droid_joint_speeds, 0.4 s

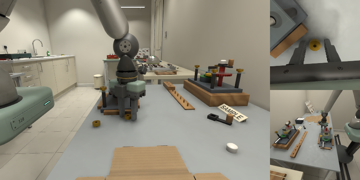R joints -10 31 -7 124 9 25 -57, 451 28 815, 0 0 -100, 80 -60 0, 39. Torso joints 492. Base. Camera 451 -409 1029, 5 96 -28, 100 -6 -1

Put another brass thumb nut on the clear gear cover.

[-0.01, -0.03, -0.01, 0.00, -0.01, 0.02, 0.01, 1.00, 0.000, 0.000, 0.000, 0.000]
